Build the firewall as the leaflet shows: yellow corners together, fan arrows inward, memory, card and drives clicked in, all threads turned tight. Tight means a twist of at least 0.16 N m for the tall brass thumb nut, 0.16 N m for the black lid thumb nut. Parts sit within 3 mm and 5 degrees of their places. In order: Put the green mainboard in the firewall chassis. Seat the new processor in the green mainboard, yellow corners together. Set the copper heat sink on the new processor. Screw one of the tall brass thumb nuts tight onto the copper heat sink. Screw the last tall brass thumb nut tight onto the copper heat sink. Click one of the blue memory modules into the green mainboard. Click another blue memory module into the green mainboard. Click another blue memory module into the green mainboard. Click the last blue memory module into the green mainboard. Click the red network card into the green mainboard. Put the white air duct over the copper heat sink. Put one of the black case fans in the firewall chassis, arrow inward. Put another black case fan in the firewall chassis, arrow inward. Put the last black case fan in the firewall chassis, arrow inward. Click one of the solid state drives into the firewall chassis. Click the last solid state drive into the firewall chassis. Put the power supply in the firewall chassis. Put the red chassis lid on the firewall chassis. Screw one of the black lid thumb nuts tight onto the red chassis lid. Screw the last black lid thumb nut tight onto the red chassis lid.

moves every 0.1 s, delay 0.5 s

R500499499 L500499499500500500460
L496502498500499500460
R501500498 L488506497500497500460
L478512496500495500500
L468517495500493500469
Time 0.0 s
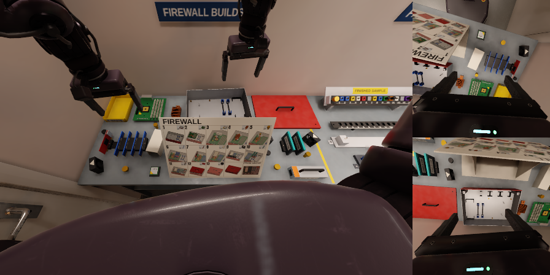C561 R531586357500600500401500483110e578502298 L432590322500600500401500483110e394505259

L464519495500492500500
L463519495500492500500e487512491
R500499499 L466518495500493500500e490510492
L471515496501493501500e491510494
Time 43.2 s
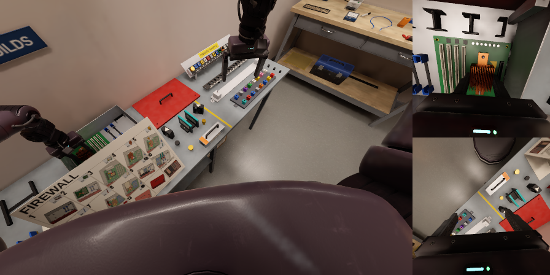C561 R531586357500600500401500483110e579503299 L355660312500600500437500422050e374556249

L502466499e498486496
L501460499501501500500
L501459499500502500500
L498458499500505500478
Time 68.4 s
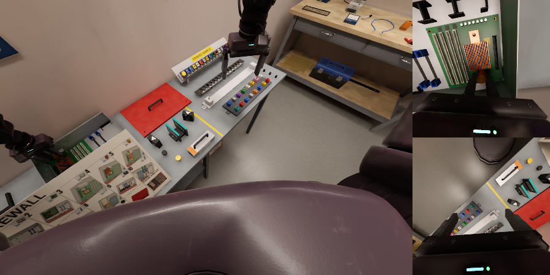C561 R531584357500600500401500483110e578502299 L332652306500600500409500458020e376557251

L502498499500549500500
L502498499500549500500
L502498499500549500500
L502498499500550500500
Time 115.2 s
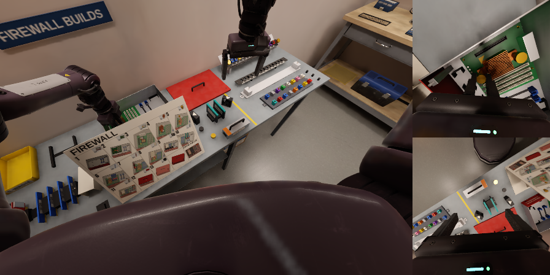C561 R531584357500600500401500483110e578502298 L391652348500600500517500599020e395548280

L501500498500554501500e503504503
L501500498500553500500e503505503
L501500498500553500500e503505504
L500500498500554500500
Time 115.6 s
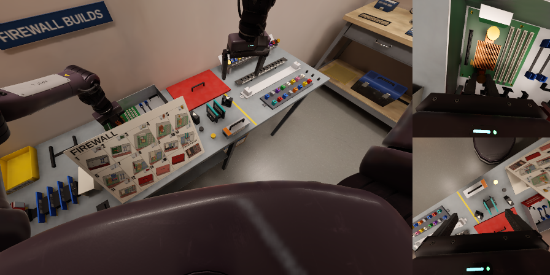C561 R531585357500600500401500483110e578502298 L391653348500600500583500556020e395548281

L500500498500554500500e504502504
L501500498500553501500
L501500498500553500500e504501505
L501500498500554500500
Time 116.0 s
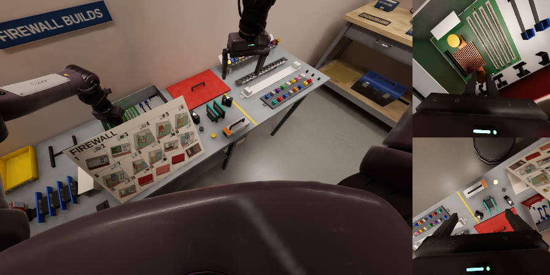C561 R531584357500600500401500483110e578502298 L392652348500600500598500479020e395549280

L501500498500550500500
L501500498500531500500
hold
hold
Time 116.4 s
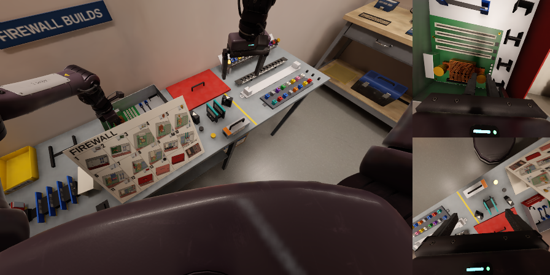C561 R531584357500600500401500483110e578502298 L391652348500600500552500415020e395548281

L500500498500500500500
hold
hold
L501500498500499500511
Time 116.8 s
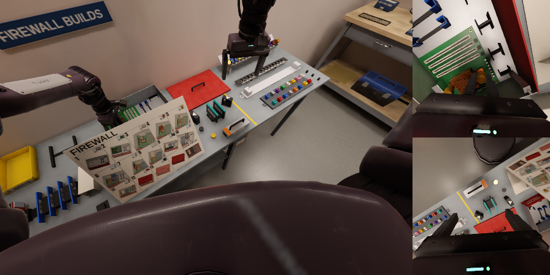C561 R531585357500600500401500483110e578502298 L391652348500600500507500400020e396546281

hold
hold
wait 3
L500498499500496500500
L500498499500477500500
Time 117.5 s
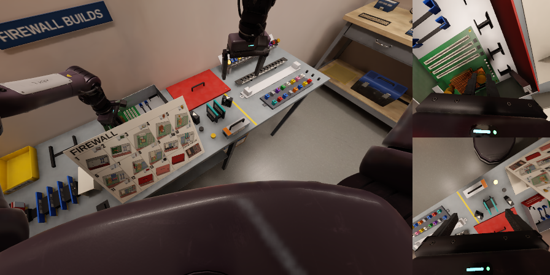C561 R531585357500600500401500483110e578502298 L391652348500600500507500400023e396546281

L501499499500457500500
L501499499500448501500
L501499499500446501500
L501499498501445500500
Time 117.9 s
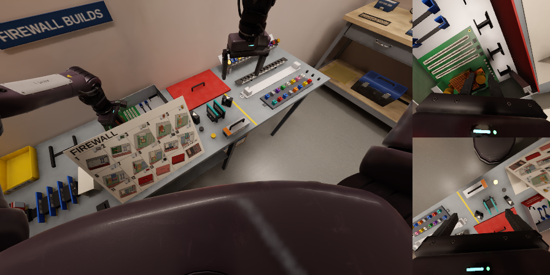C561 R531584357500600500401500483110e578502298 L391653348500600500509500400031e396546281

L500499498501445500500
L500499498500446500500
L501499498500446500500
L501499498500445500500
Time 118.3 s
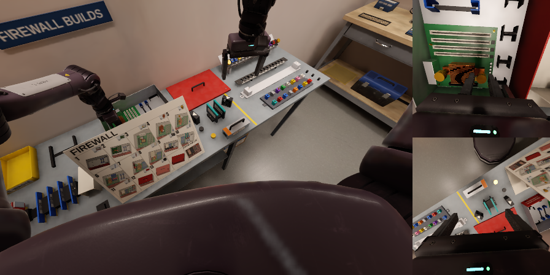C561 R531584357500600500401500483110e578502298 L392653348500600500573500432031e395550280

L501499499500445500500
L501499499500446500500
L501499498500446500500
L501499498500446500500
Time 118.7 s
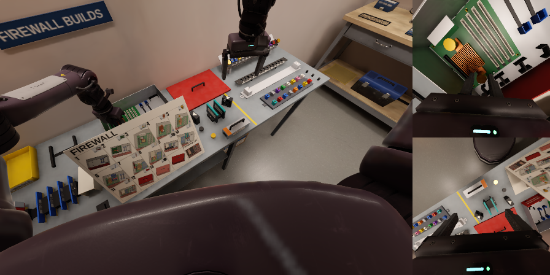C561 R531584357500600500401500483110e578502298 L391653348500600500600500508031e394555279

L501499498500446500500e504505502
L502500498500446500500e505501505
L501499499500446501500
L501499499500445500500
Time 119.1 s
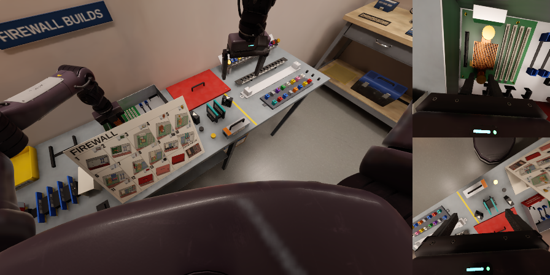C561 R531585357500600500401500483110e578502298 L391653348500600500562500579031e393559278

L501499498501445500500
L501499498500446500500
L501499498500446500500
L502499498500445500500
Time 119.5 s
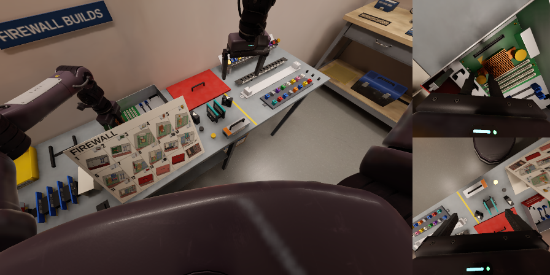C561 R531585357500600500401500483110e578502298 L391653348500600500484500599031e394561278

L501499498500445500500
L501499499500446500500
L501499498500446500500
L501499498500446500500e505504503
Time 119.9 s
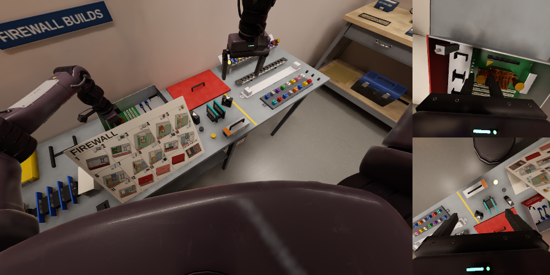C561 R531585357500600500401500483110e578502298 L391653348500600500416500555031e394564277

L501499498500449500500
L502498498500468500500
hold
L501499499
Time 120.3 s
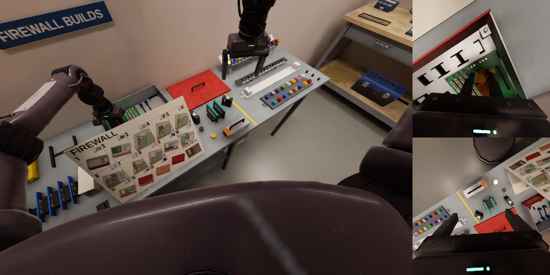C561 R531585357500600500401500483110e578502298 L391653348500600500403500475031e394568276

L501499499501500500479
hold
hold
hold
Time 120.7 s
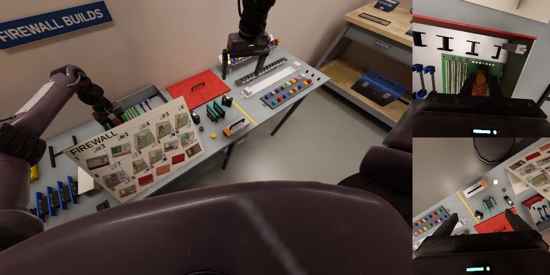C561 R531584357500600500401500483110e578502298 L392653348500600500426500433031e395569276

hold
hold
L501499498500504500500
L501499498500523500500e503491507
